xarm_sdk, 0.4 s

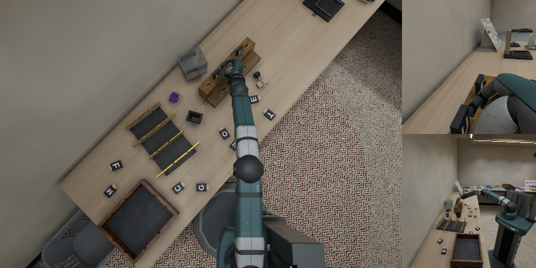R 106 -853 149, 52 -47 -72, -67 -74 1, 23, tips 15 20 124, 15 71 126, 6 44 65. Base. Camera 221 -300 1221, 0 -19 -98, -100 -1 0
arm.set_servo_cartesian([105.9, -853.2, 149.3, 179.4, -44.3, -41.6])
arm.set_gripper_position(201)
arm.move_thumb(14.8, 19.9, 123.9)
arm.move_index(15.4, 70.7, 125.6)
arm.move_middle(6.4, 44.4, 65.2)
base.move(0.0, 0.0, 0.0)

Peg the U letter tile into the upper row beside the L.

arm.set_servo_cartesian([105.8, -853.7, 140.5, 179.4, -44.4, -41.6])
arm.set_gripper_position(70)
arm.move_thumb(15.8, 25.8, 123.1)
arm.move_index(15.3, 65.5, 124.5)
arm.move_middle(6.4, 44.4, 65.1)
base.move(-0.4, 0.0, 0.0)
